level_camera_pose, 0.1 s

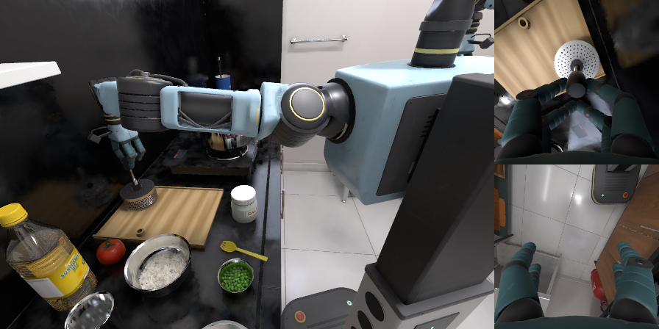R 650 198 791, 0 100 0, -98 0 -22, 112, tips 19 -66 131, 19 66 131, -19 66 131, -19 -66 131. L -392 365 632, 0 100 0, -82 1 57, 20, tips 19 18 130, 19 -18 130, -19 -5 126, -19 5 126. Base. Camera 535, -3 54 84, 100 5 0
R663550448500600500402500478112t500500500i500500500m500500500r500500500 L402591408500600500418501557020t500500500i500500500m500500500r500500500 B500500500

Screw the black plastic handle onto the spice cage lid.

R662550448500600500402500478112 L404592406501600500463501593005t500477489i500536478m500521485r500478484
